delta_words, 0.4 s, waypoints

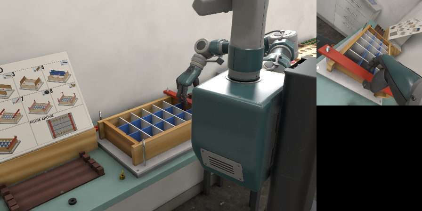R 113 568 1233, 1 100 -1, -78 0 -63, 37, tips 15 21 124, 24 72 125, 6 73 125, -10 40 64, -22 40 58. Base. Camera 660, -1 43 90, 100 3 0

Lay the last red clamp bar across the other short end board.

R left 22 up 24 away 4 cw 6 close 1t500500500i500500500m500500500r500500502l501500501 B500500500
